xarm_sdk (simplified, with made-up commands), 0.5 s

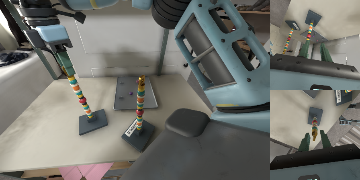R 538 -91 311, 0 0 -100, -99 -10 0, 33. L 592 107 294, -6 -67 -74, 100 -9 -1, 34. Base. Head -43 40. Camera 182 -58 464, 56 -52 -65, -68 -73 0
right.set_servo_cartesian([538.2, -90.8, 311.5, -180.0, -0.1, -84.0])
right.set_gripper_position(254)
left.set_servo_cartesian([591.7, 107.3, 294.3, -179.6, 42.5, 85.1])
left.set_gripper_position(259)
base.move(0.0, 0.0, 0.0)
head.move(-42.8, 40.3)

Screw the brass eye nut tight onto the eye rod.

right.set_servo_cartesian([538.5, -91.0, 311.4, -179.9, -0.1, -23.8])
left.set_servo_cartesian([591.6, 107.3, 294.2, -179.6, 42.5, 85.1])
base.move(-0.1, 0.0, 0.0)
head.move(-42.6, 40.3)
